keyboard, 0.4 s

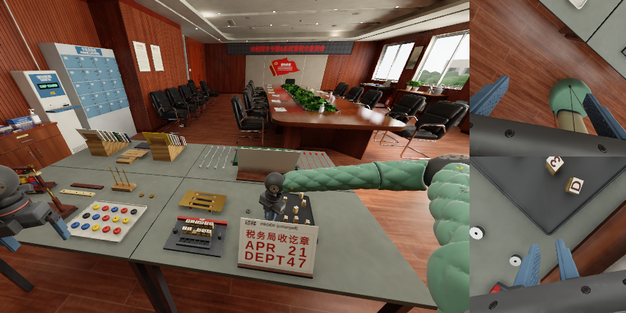R 170 635 546, 0 100 0, 71 0 -71, 24. L -564 443 298, 0 100 0, 96 0 28, 110. Camera 736, 0 48 88, 100 0 0

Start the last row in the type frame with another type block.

R> d77 f13 w6 e25 L> d1
